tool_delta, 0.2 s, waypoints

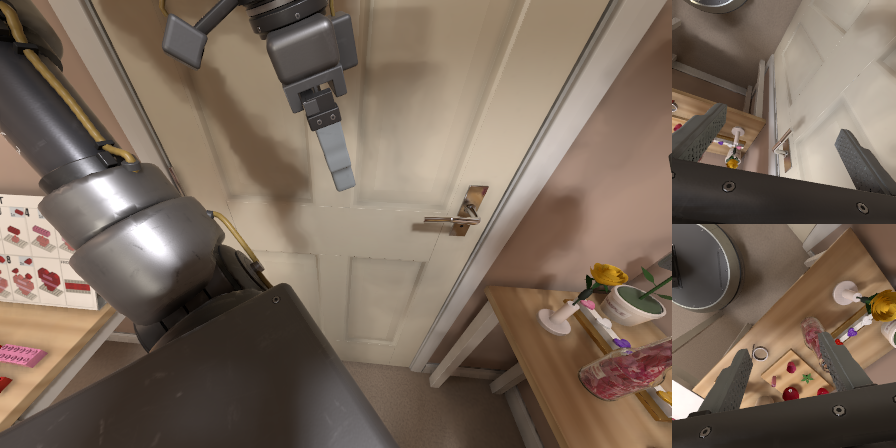R 435 231 171, -1 100 2, 61 -1 80, 68. L -5 100 267, 26 95 19, -20 -14 97, 110. Base. Head 54 39. Camera 568, 0 63 78, 100 0 0

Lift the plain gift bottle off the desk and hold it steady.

R465522521500499541500 L501501500500500500500 B500500500
